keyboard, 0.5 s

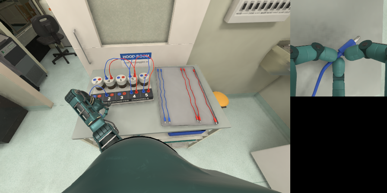R -287 680 302, 15 93 -32, -59 -18 -79, 9, tips 0 -11 136, 16 9 134, -7 4 136. Base. Head -8 54. Camera 1570, 0 81 58, 100 0 0

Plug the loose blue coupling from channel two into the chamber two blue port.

> r13 w1 i2 q4 x9 thumb 0 1 -1
